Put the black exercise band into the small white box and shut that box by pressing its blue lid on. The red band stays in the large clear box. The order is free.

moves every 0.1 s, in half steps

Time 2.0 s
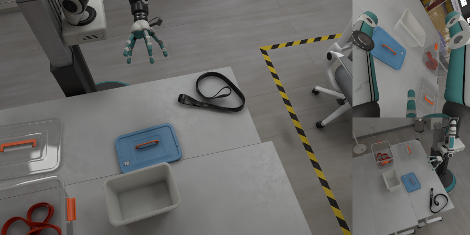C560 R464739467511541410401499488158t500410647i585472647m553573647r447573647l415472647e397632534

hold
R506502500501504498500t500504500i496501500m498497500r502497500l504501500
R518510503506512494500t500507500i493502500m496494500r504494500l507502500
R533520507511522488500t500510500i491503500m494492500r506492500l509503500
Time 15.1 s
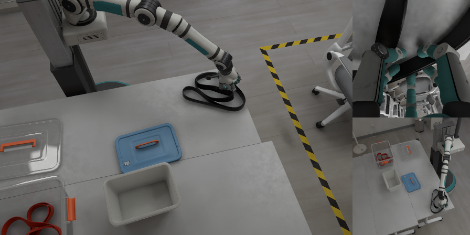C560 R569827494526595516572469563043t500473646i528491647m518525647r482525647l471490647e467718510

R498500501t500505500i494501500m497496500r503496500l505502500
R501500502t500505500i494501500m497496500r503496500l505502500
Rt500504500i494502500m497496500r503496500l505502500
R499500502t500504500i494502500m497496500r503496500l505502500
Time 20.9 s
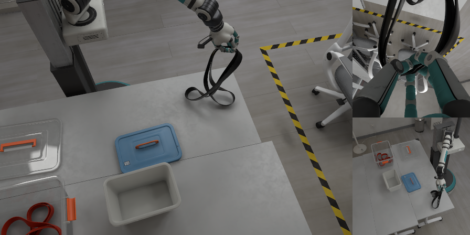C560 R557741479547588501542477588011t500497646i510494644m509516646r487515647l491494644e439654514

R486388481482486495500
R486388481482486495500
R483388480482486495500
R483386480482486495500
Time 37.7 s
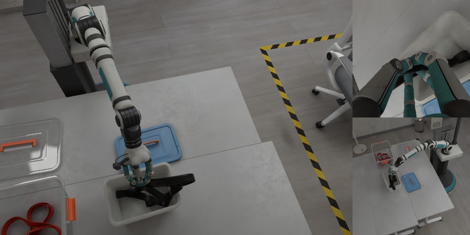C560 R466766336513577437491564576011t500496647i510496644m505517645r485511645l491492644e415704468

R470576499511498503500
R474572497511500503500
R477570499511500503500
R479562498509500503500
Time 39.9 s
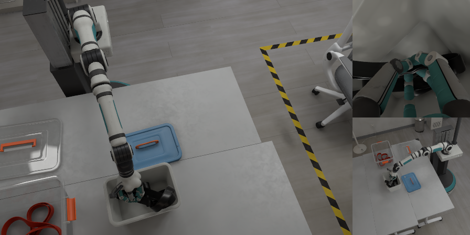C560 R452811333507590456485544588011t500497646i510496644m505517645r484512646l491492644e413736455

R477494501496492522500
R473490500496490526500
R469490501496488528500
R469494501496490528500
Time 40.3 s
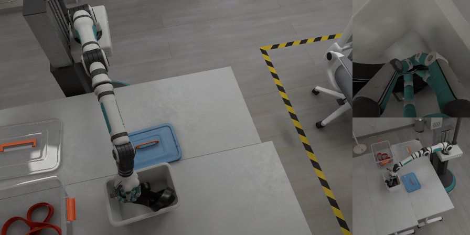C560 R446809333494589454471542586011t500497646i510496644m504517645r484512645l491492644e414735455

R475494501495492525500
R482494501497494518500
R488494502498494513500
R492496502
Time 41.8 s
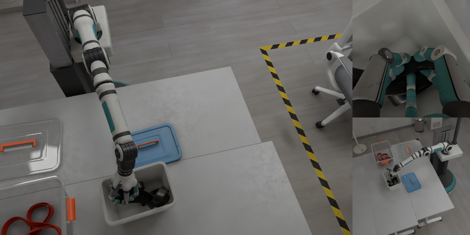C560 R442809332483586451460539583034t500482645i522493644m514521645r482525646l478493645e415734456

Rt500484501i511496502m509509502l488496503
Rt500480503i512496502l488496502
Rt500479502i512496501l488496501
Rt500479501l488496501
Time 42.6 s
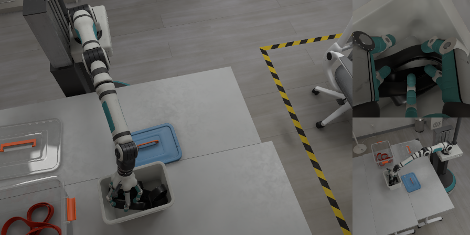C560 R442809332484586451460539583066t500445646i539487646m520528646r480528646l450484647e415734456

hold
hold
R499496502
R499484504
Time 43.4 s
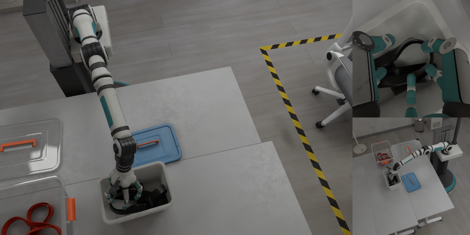C560 R442799333484586451461540583068t500445646i539487646m521529647r480528646l444482647e415728457

R500430508499504498500
R500426508499506498500
R501426510499508496500
R502438508499506496500
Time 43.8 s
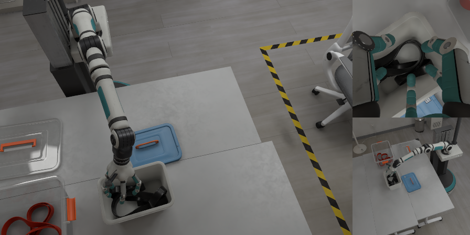C560 R442783335484586451466542584068t500445646i539487646m521529647r480528646l444482647e414721459

R500458506499504498500
R499480504
hold
hold
hold
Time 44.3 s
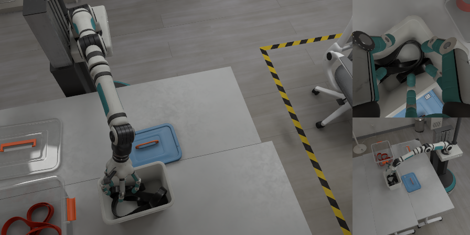C560 R442780335483586451467542585068t500445646i539487646m522529647r480528646l444482647e414719460

R503498516501500498500t500502500i499500500m499499500r501499500l502501500
R509500535t500505500i496501500m497496500r502497500l505502500
R514498559503500495500t500508500i493502500l508503500
R518500580504498493500t500511500i491503500m497496500l510503500
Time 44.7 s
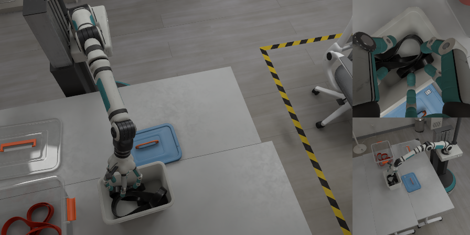C560 R444780339485586452467542585064t500448646i537488646m520528647r481527646l446483647e414709464

R523502595505498490500t500511500i496502500l511504500
R526504605507500489500t500512500i496502500l511504500
R526504607507500489500t500511500l511504500
R527504609507498489500t500510500l512503500
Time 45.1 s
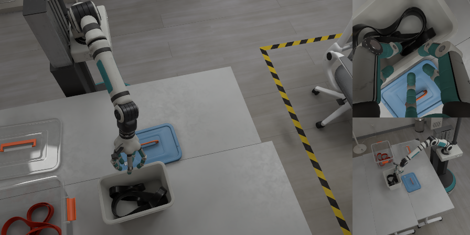C560 R450781362492589455470541586050t500463646i530490646m518525647r482525646l460487647e412691477

R527506609508498491500t500505500l511503500
R526510607508500491500t500502499i496501499m498497499r502497499l504501499
R524522599508500491500t500510496i484505494m491487494r510487494l513504495
R524534593506500494500t500501500i500500501m500501500r500500501l502501500
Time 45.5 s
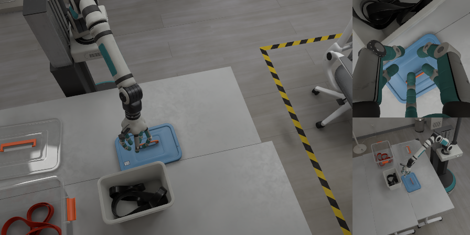C560 R456784385499591459472539588040t500470645i526492645m516521645r484522645l470490645e411680489

R521548582505500496500t500503500i497501499m498497499r502497499l506502499
R518556572t500496502i508497503m505507503r495506503l497499502
R515558562
R513554555t500498501
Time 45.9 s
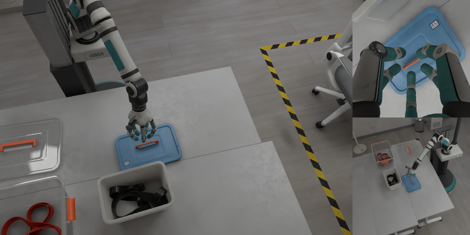C560 R460796400500592461473538589041t500471646i527491646m516523646r484522646l472491646e413678493

R509542543
R505528530r499501500
R503514516
hold
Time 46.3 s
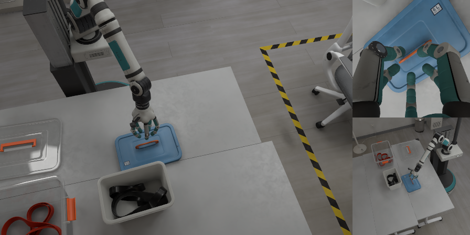C560 R462803407500592461473537589044t500470647i529491646m518524647r482524646l471491646e415679493

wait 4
R498498501
hold
hold
hold
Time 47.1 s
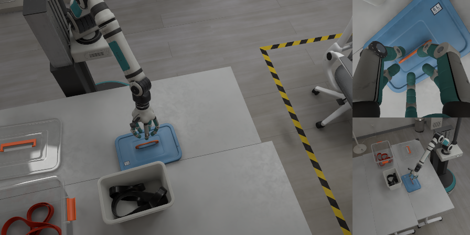C560 R462803407500592461472537589044t500470647i529491646m518524647r482524646l471491646e415679493

R499512496
R497530490
R497548484
R499558484
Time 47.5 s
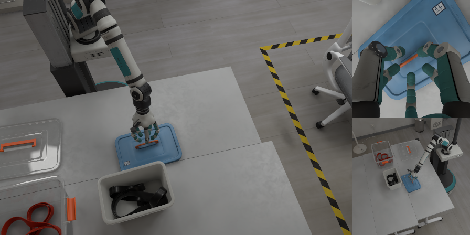C560 R461809405500592461472537589044t500470647i529491646m518524647r482524646l471491646e417682490

R498558488
R498550492498498499500
R498540499
R499530502
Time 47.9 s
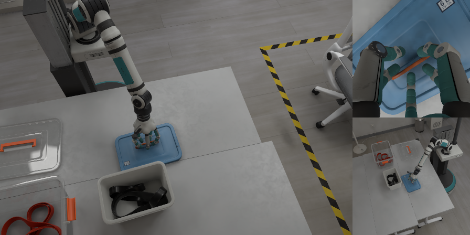C560 R461820403500592461472538588044t500470647i529491646m518524647r482524646l471491646e420689484

R499516502500500500500
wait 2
R498498501t500502500i499500500m499499500r501499500
R498500501t500505500i496501500m497496500r503497500l503501500
hold
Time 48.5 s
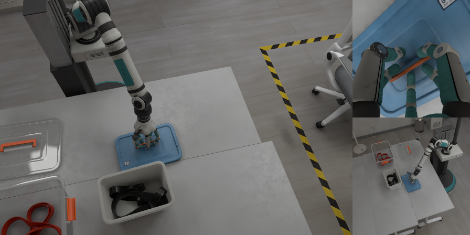C560 R461823403500592461472538588040t500473647i527491647m516523647r483523646l472491646e421690483

R499500502t500505500i496502500m497496500r503496500l504501500
R499502502t500505500i495502500m497496500r503496500l504501500
Rt500505500m497496500r501498500
R498502501t500505500i495502500m497496500r499501500l504501501
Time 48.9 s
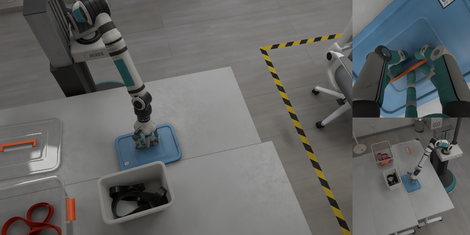C560 R461824403500592461472538588030t500479647i522493647m513518647r486520647l476492646e421690483

Rt500505500i495502500m497496500l504501501
R498502501t500505500i495502500m497496500l504502500
Rt500505500i495502500m497496500l506502500
Rt500505500i494502500m497496500l506502500
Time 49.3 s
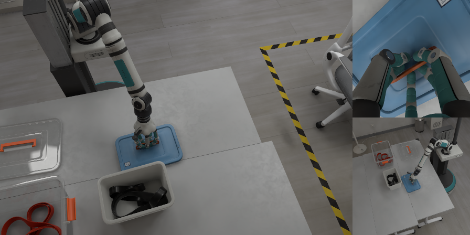C560 R461824403500592461472538588023t500484647i517494647m510513646r484522647l481494647e421691483

R501500502t500505500i494502500m497496500l505502500
Rt500505500i494502499m497496500l506502499
Rt500505500i493503499m500501500l506502499
R498498501t500505500i493503499l506502500
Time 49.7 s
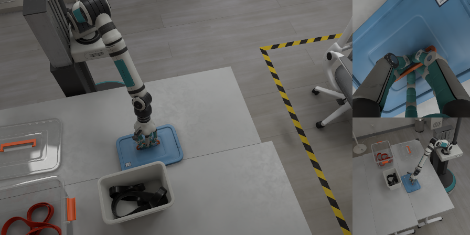C560 R461824403500592461472538588018t500489647i514494648m508511647r484522647l486495647e421691483

R498496501t500506500i493504499l506502500
R499494502t500506499i491504500m501500500l506502499
R499492502i491503500l508502500
R499492502l509502500
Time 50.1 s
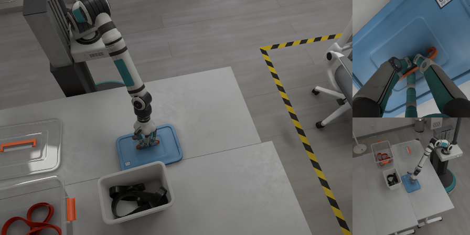C560 R461823403500592461472538588018t500493648i511498652m509515648r484522647l489498649e421690483

R500490500t500506497i489502493m497494497r503496498l508501495
R499482502m497493496
R499470504
R500456506i491501494l506500495
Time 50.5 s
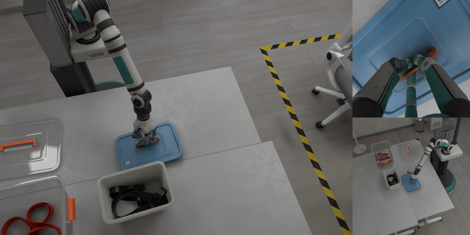C560 R461819403500592461472538588014t500494647i510499649m508514647r487518645l489499647e420688484

R500446506t500504497m498494497
R500436506i491501495l506500497
R500428506i492502495
R499418504t500503498
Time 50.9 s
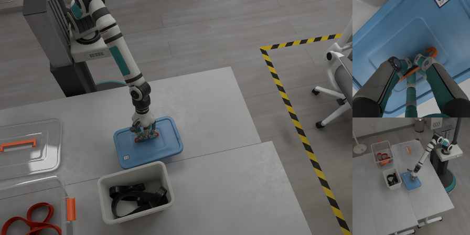C560 R461807404500592461472538588013t500495646i510499649m508514647r487518645l489500647e416682490

R499412504l506500497
R501408504i493502496
R501410504l505500497
R499420504
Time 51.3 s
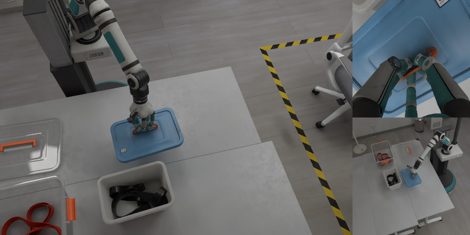C560 R461789405500592461472538588013t500495646i510499649m508514647r487518645l489500647e411675498

R499432502t500502498
R499448502i494502496
R499464502
R499482502
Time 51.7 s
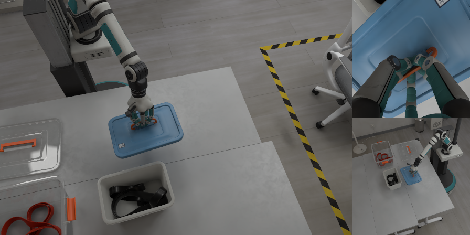C560 R461778405500592461472538588013t500494646i510499648m508514647r487518645l489500647e408672502

Rl504500498
hold
Rt500502498i495503497
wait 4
Rt500502499i496503497l504501498
hold
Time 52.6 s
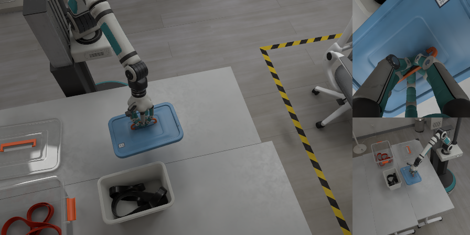C560 R461777405500592461472538588014t500494645i510499648m508514647r487518645l489500647e408672502

hold
hold
Rl503501498
Rt500501498
Ri496504498
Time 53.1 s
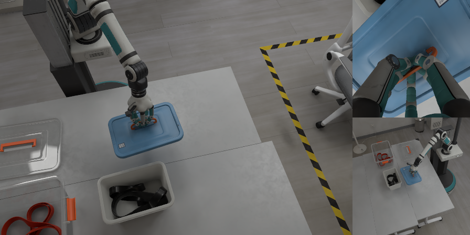C560 R461777405500592461472538588014t500494644i510499648m508514647r487518645l489500646e408672502

hold
Ri497504498
hold
hold
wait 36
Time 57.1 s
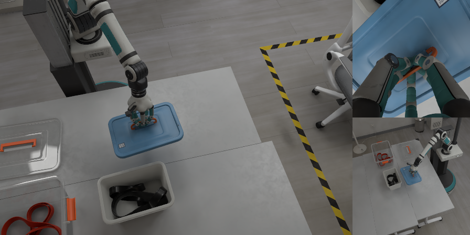C560 R461777405500592461472538588014t500493644i510499648m508514647r487518645l489500646e408672502

R498496488
R496498472500502500500
R494500452
R490500434501502502500
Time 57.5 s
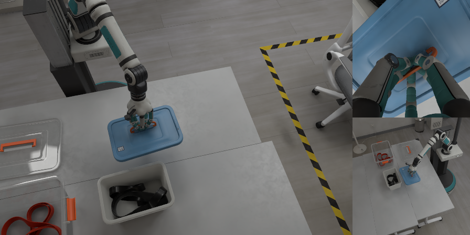C560 R461777399500592461473537589014t500493644i510500648m508514647r487518645l489500646e409674498

R489500416
R487500404l504500498
R486500398500502500500
R485500396
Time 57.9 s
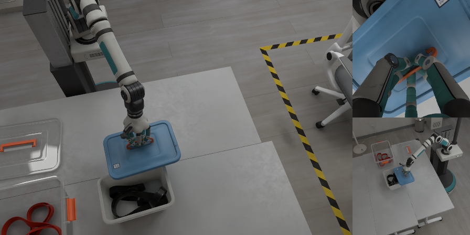C560 R458778379498593462473536589014t500493644i510500648m508514647r487518645l489500646e412683485

R487500395499502502500
R487500397l503501498
R488504405498502501500
R489506416498502501500
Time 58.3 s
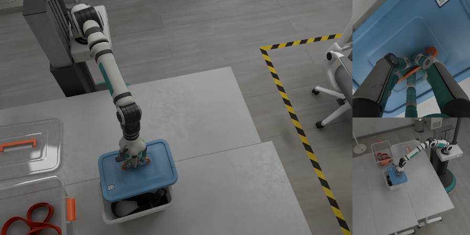C560 R456779357497593463474535590014t500493644i510499648m508514647r487518645l489500646e414700471

R490512426
R493518435
R493522450
R496518466
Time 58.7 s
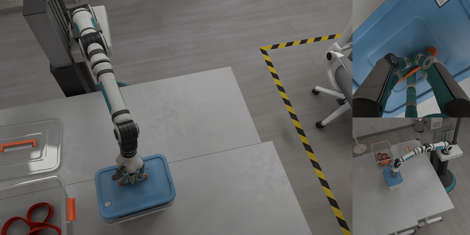C560 R454783343496593463474535590014t500493644i510500648m508514647r487518645l489500646e416720460

R499510484
R499502496
hold
hold
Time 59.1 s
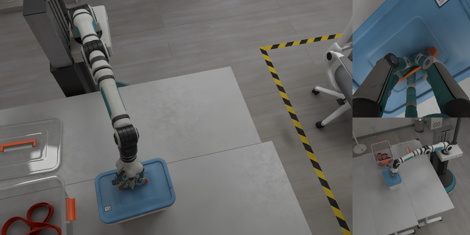C560 R454785340496592462474536590014t500493644i510500648m508514647r487518645l489500646e416726458

hold
hold
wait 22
R499504504
R499510504501500502500
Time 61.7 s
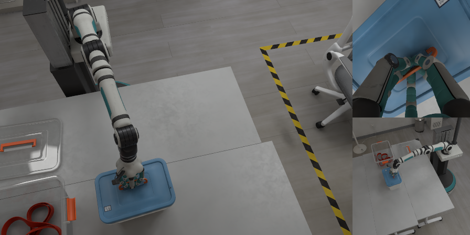C560 R454785341496592462474536590014t500493644i510500648m508514647r487518645l489500646e416725458

R499514504
R501514502
R499512502
R499512502502500499500
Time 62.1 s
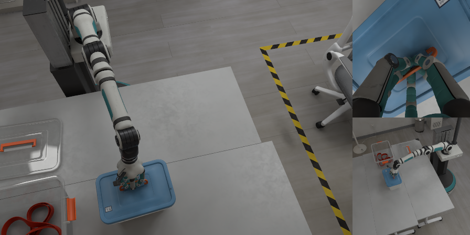C560 R454788341495593462474535590014t500493644i510500648m508514647r487518645l489500646e417727458

R499510502
R499510502
hold
Rt500501499
